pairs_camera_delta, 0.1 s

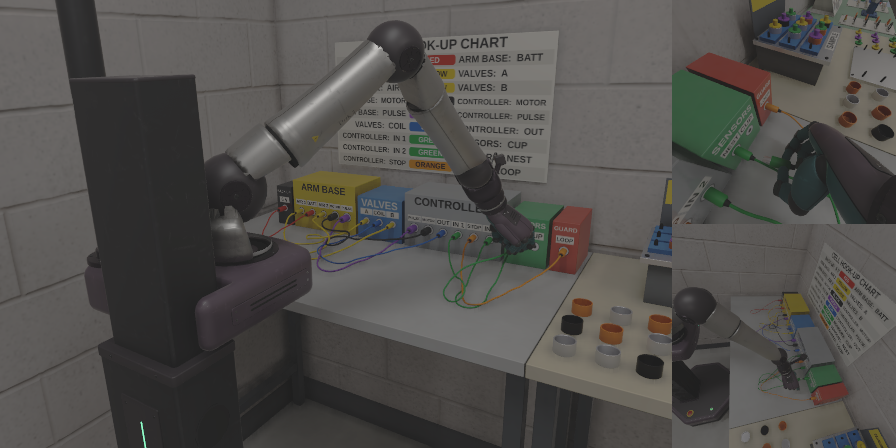R 401 56 1255, 5 66 75, 85 36 -38, 2, tips 17 34 106, 18 57 109, 6 45 63, -10 43 56, -22 42 51. Base. Camera 509, -4 -96 -29

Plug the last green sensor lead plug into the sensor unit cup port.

position x=+39 y=+19 z=+7 rotation rx=+0.4 ry=+4.3 rz=+1.9 grip=-2 thumb thumb_x=+3 thumb_y=+18 thumb_z=-11 index index_x=+4 index_y=-18 index_z=-13 middle middle_x=+0 middle_y=+0 middle_z=+0 ring ring_x=+0 ring_y=-1 ring_z=+0 little little_x=+0 little_y=+0 little_z=+0 | base forward=+0 left=+0 turn_left=+0.0
